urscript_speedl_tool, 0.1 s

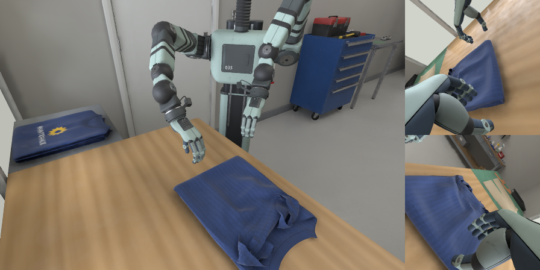R -27 403 548, 5 100 -4, 68 -6 -73, 45, tips 13 10 105, 17 68 105, 3 68 105, -10 69 103. L 159 394 676, 0 100 -1, 42 1 91, 46, tips 13 -10 105, 18 -68 106, 3 -69 105, -10 -69 102. Base. Camera 517, 0 52 85, 100 0 0

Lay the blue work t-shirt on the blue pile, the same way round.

speedl(in_tool([-0.054, -0.010, 0.016, -0.06, 0.00, 0.14]), a=5) # right
rq_move(113) # right
set_thumb([0.000, 0.000, 0.000]) # right
set_index([0.000, 0.000, 0.000]) # right
set_middle([0.000, 0.000, 0.000]) # right
set_ring([0.000, 0.000, 0.000]) # right
speedl(in_tool([0.029, -0.040, 0.020, 0.09, -0.05, -0.58]), a=5) # left
rq_move(110) # left
set_thumb([0.000, 0.000, 0.000]) # left
set_index([0.000, 0.000, 0.000]) # left
set_middle([0.000, 0.000, 0.000]) # left
set_ring([0.000, 0.000, 0.000]) # left
set_base([0.000, 0.000, 0.00])
